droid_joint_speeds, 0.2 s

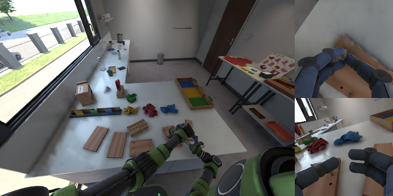R joints 56 -7 80 93 -105 -7, 463 -378 914, 99 14 -2, 13 -97 -20, 14, tips 0 -16 129, 12 15 130, -12 15 130. L joints -58 38 51 -34 -97 -89, 426 -243 876, -14 3 -99, 79 61 -10, 0, tips 0 9 146, 12 -8 147, -12 -4 146. Torso joints 677. Base. Head -6 43. Camera 115 -11 1688, 72 -7 -69, -10 -99 0

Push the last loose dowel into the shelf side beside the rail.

[0.00, 0.00, 0.00, 0.00, 0.00, 0.00, 0.89, 0.000, 0.000, 0.000, 0.000, 0.000, 0.000, 0.000, 0.000, 0.000, -0.01, -0.17, 0.31, -0.02, 0.02, 0.03, 1.00, 0.000, 0.000, 0.000, 0.000, 0.000, 0.000, 0.000, 0.000, 0.000, 0.000, 0.000, 0.000, 0.00, 0.00, 0.00]
